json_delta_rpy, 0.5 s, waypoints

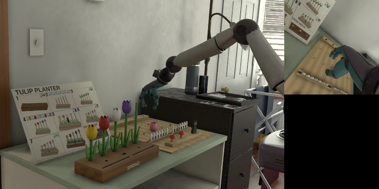R 726 -14 165, 0 0 -100, 100 2 0, 46, tips 15 16 124, 24 77 125, 6 77 126, -10 41 66, -21 39 59. Base. Camera -197 1248 495, 60 -78 -17, -79 -61 5

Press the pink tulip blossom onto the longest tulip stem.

{"arm": {"position": {"x": 43.7, "y": -110.1, "z": -85.7}, "rotation": {"roll": -0.1, "pitch": 0.1, "yaw": -0.4}, "thumb": {"thumb_x": 0.2, "thumb_y": 0.5, "thumb_z": 0.0}, "index": {"index_x": 0.0, "index_y": 0.1, "index_z": 0.0}, "middle": {"middle_x": 0.0, "middle_y": 0.1, "middle_z": 0.0}, "little": {"little_x": 0.8, "little_y": 0.1, "little_z": -0.4}}, "base": {"forward": 0.1, "left": 0.0, "turn_left": 0.0}}
